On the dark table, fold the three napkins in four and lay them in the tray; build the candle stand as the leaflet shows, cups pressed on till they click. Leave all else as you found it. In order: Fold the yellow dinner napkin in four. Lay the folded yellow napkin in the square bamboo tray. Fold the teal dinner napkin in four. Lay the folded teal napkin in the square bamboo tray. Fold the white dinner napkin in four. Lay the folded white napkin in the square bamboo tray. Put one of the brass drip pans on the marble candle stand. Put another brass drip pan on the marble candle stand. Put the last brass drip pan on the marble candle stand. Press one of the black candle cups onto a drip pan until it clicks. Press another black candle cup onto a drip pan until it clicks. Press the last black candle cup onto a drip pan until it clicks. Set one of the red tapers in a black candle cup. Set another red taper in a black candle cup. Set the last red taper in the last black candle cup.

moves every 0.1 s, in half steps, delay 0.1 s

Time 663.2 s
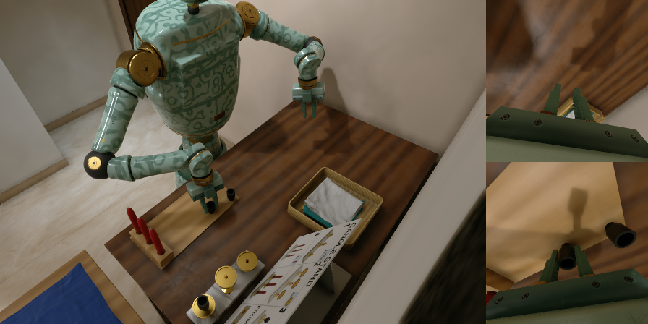C546 R469718403511598481586500550029e390663407 L559684485514598487595483474024e569650559

R512438478500496500500
R525442459500494500500
R534452442500494500500e535490482
R536462435500494500500e539498486
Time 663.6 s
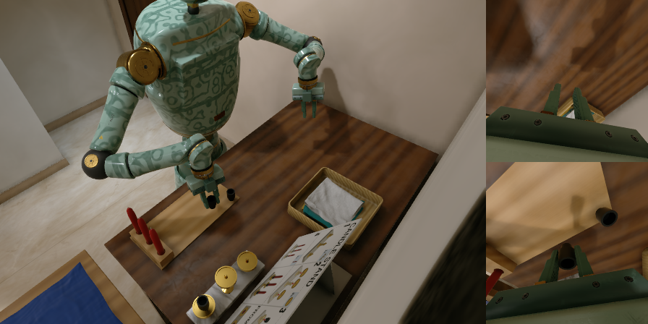C546 R472705398512598481585500553029e393658402 L559684485514598487595482474024e569650559

R536472435500492500500
R536480435500490500500
R536486435499490499500
R537488434499490499500
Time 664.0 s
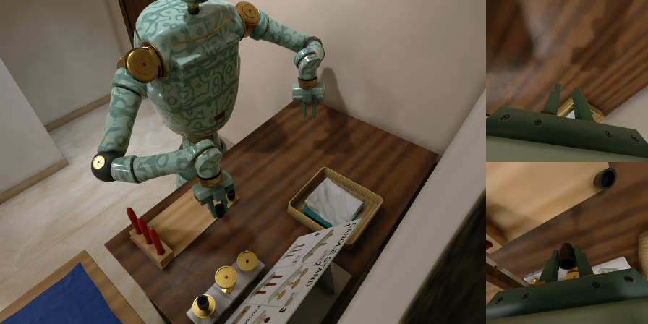C546 R480698384512598483582500558029e402658399 L559684485514598487595483474024e569650559

R539490430499490499500
R539492430499490499500
R540494434499492499500
R541498435497492500500
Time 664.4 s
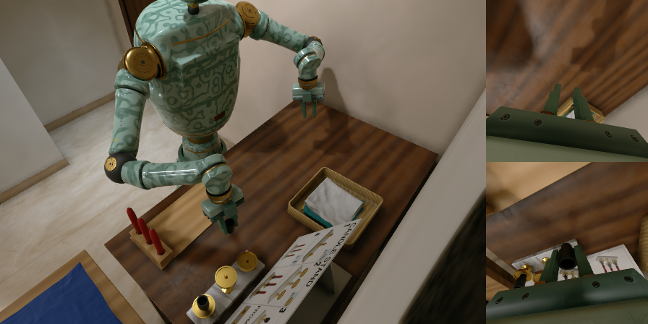C546 R488696369514598484577500564029e412658398 L559684485514598487595482474024e569650559

R541506438
R539512445
R530510459499500499500
R520508474
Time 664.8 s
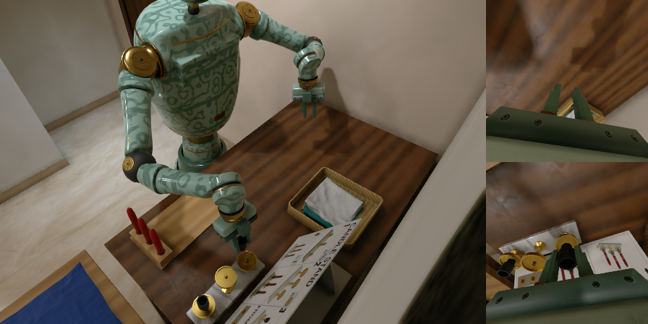C546 R497697355514598484575500567029e426656397 L559684485514598487595482474024e569650559

R508504488
hold
hold
R500502500
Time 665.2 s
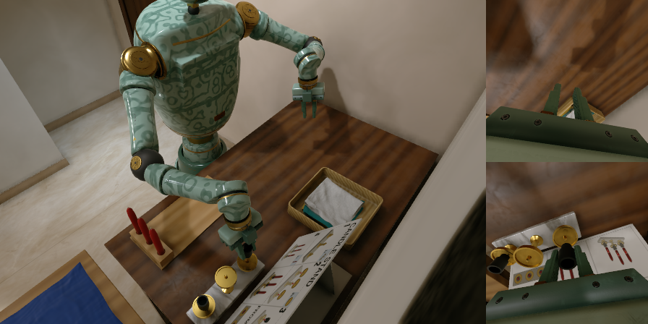C546 R500698352515598484574500567029e430655397 L559684485514598487595483474024e569650559

R500506500
R500510500
R499514501
R499518501
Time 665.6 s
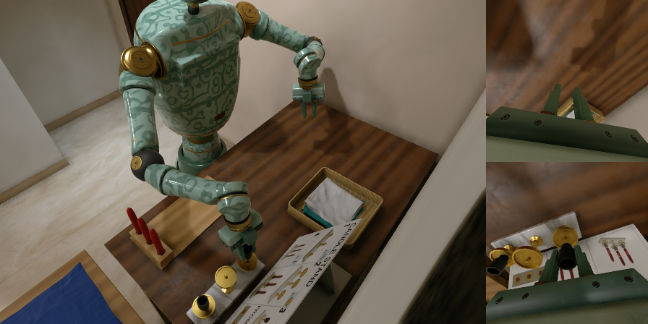C546 R500700352515598484575500567029e430656398 L559684485514598487595483474024e569650559

R499518501
R499512501
R499506501
hold
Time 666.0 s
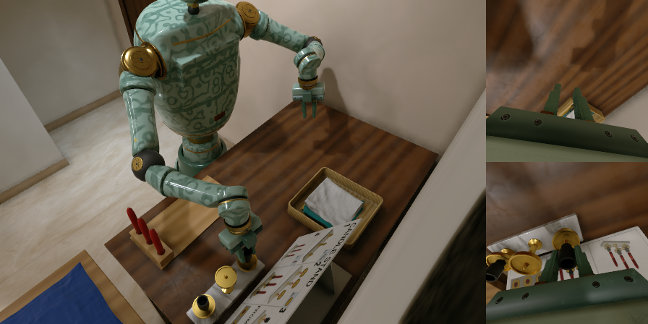C546 R500703352514598484575500567029e430657398 L559684485514598487595483474024e569650559

hold
R500498500
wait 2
R500500500
R500502500
R499506501
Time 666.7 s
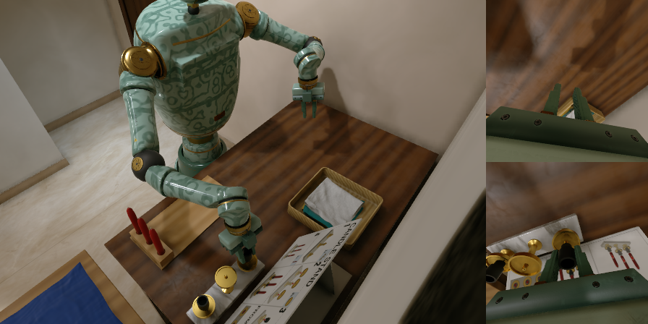C546 R500704352515598484574500567029e430657398 L559684485514598487595483474024e569650559

R499510501
R499512501
R499510501
R500508500
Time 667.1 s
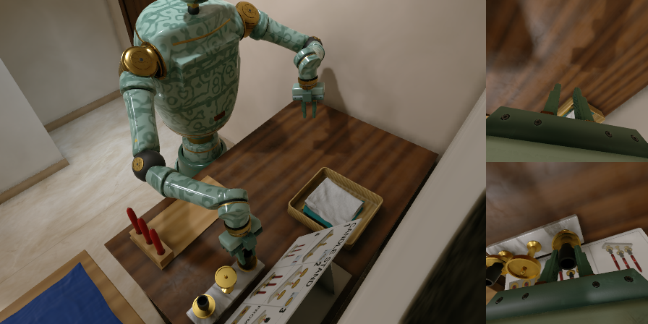C546 R500706352515598484574500567029e430658399 L559684485514598487595483474024e569650559

R500506500
hold
hold
hold
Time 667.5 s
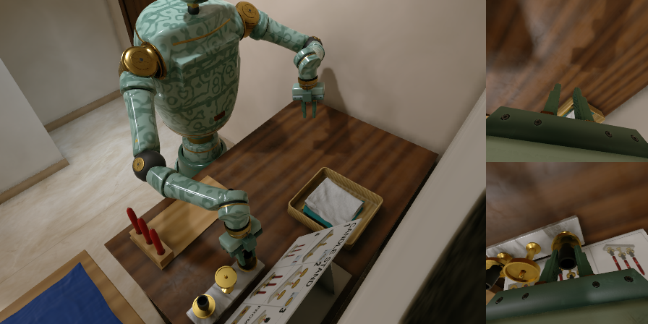C546 R500707352514598484574500567029e430658399 L559684485514598487595483474024e569650559

R500502500
R500504500
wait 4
R499502501
R499506501
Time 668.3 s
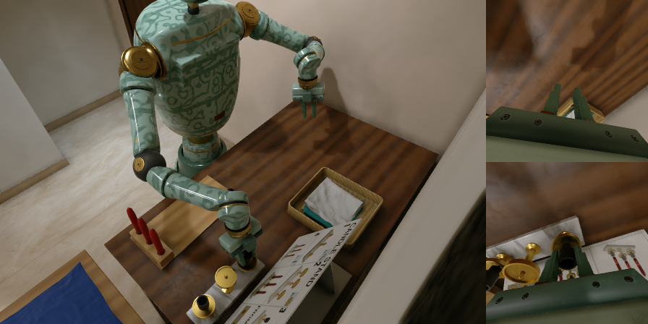C546 R500708352514598484574500567029e430659399 L559684485514598487595483474024e569650559

hold
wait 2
R500508500
hold
R500510500
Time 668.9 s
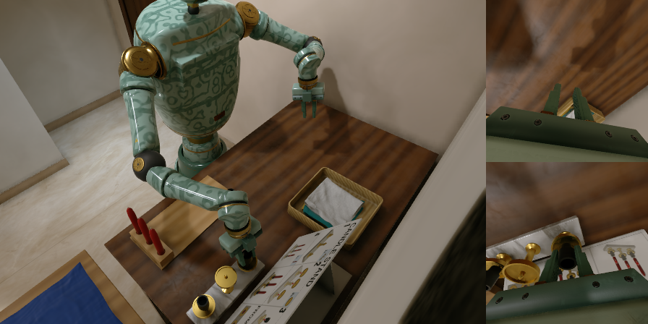C546 R500708352515598483574500567029e430659399 L559684485514598487595482474024e569650559

R499512501
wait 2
R499514501
R499516501
R499518501
hold
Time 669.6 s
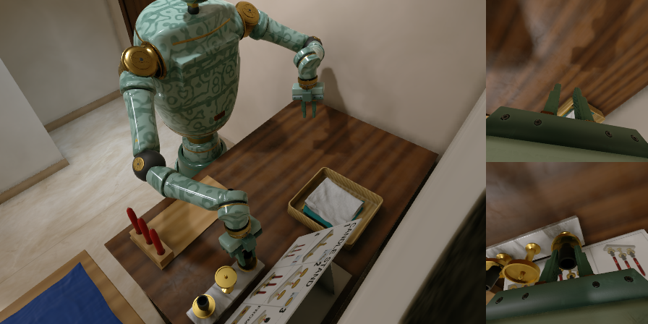C546 R500708352515597483574500567029e430659399 L559684485514598487595482474024e569650559

R499520501
hold
hold
R499522501
R499524501
R499526501
hold
hold
R499528501
hold
R499530501
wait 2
R499536501
R499540501
R499540501
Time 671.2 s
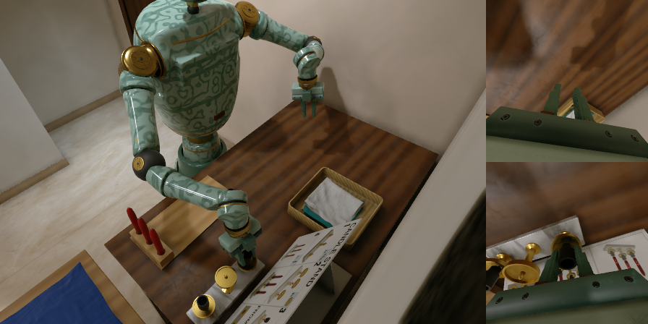C546 R500708352515597483575500567029e430659399 L559684485515598486595482474024e569650559

hold
hold
hold
R499528501
R499518501
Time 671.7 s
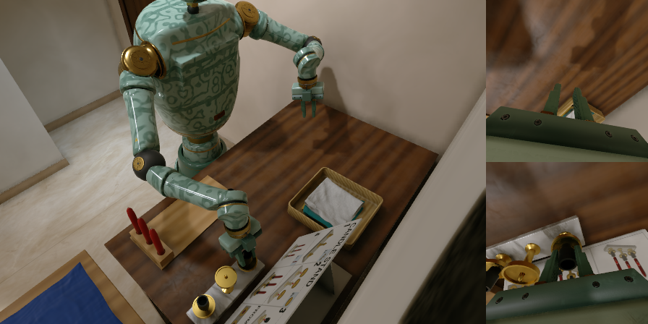C546 R500709352516597482575500567029e430659400 L559684485515598486595482474024e569650559

R499508501
R499500501
R499498501
hold
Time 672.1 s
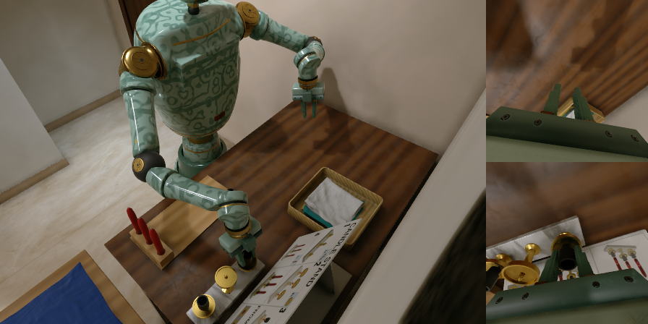C546 R500709352515597483574501567029e429659399 L559684485514598487595483474024e570650559

hold
R500498500503500500509
hold
R500496500
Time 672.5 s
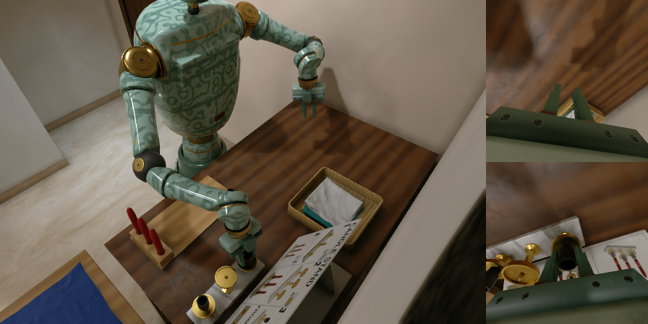C546 R500709352515598484574500567029e430659399 L559684485514598487595482474024e570650559

hold
R500492500
hold
R500490500
R499490501
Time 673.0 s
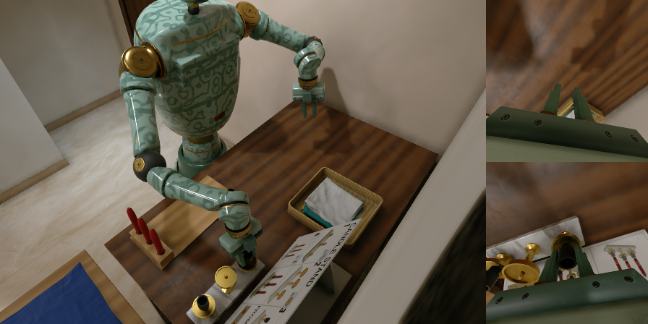C546 R500708352514598484575500567030e430659399 L559684485514598487595483474024e569650559

R499490501
R499492501
hold
hold
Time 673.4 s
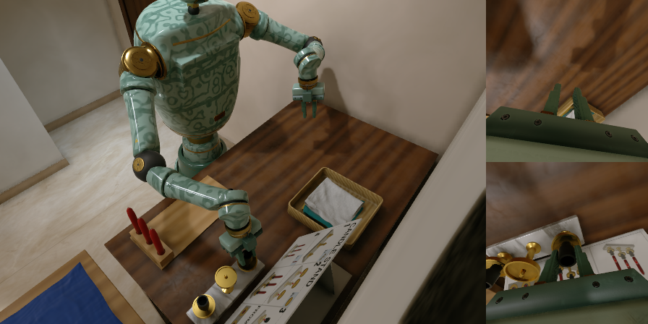C546 R500707352514598484574500567030e430658399 L559684485514598487595483474024e569650559

hold
R499496501500500500514
R499498501
hold
hold
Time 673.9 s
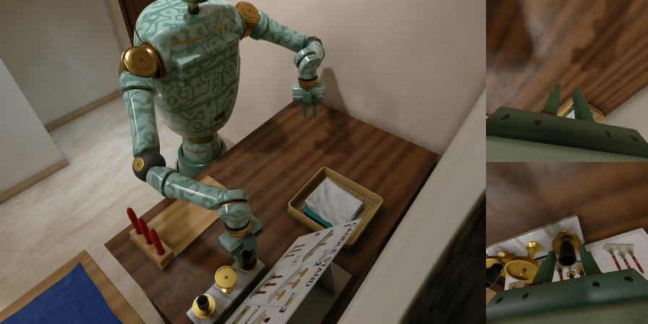C546 R500706352514598483575500567043e430658399 L559684485514598487595482474024e569650559

hold
hold
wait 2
R499484501
R500468503
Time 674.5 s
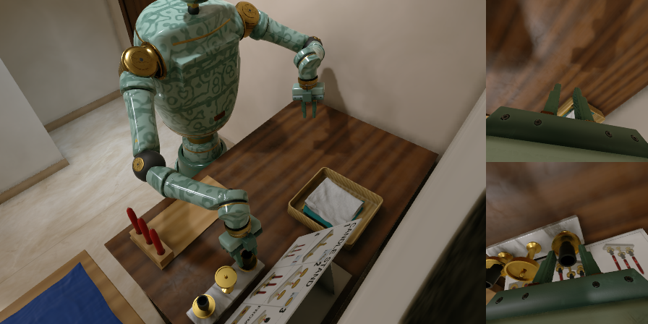C546 R499707352514598484575500567043e430658399 L559684485514598487595483474024e569650559

R497456508
R492452521
R485460549500502500500
R480472576500504500500
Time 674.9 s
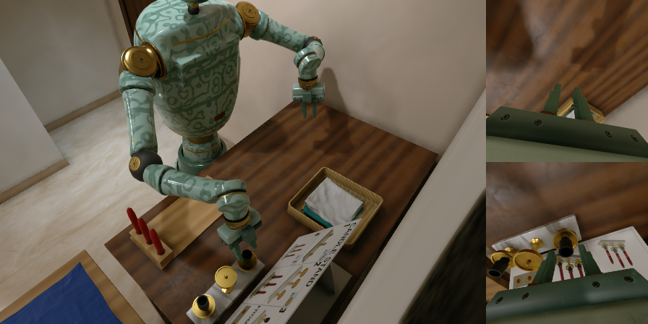C546 R499698354515598484575500567043e427656398 L559684485514598487595483474024e569650559

R479486587
R481498585501504501500e464516508
R482508584501504501500
R485512581501504501500
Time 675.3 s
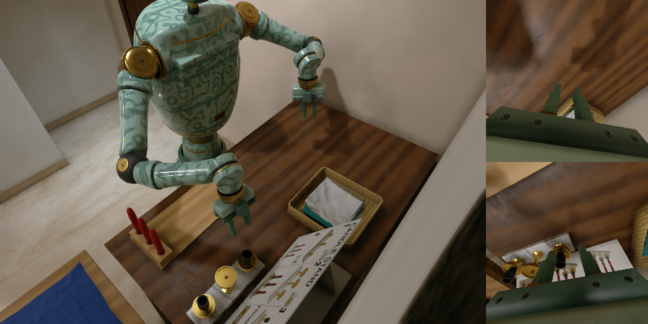C546 R494695371514597483576500565043e418659398 L559684485514598487595483474024e569650559

R486518583501504501500
R485522584501504501500
R486526583501506501500
R488526582
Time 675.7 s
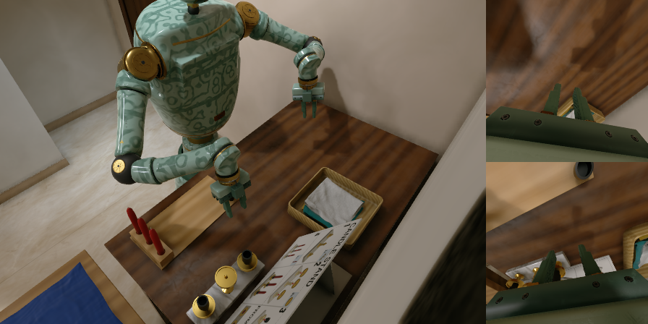C546 R491698389513597482578501562043e413662400 L559684485514598487595483474024e569650559

R486528583501504499500e493526520
R486528580501504499500e493528522
R485528576e498524521
R487526569
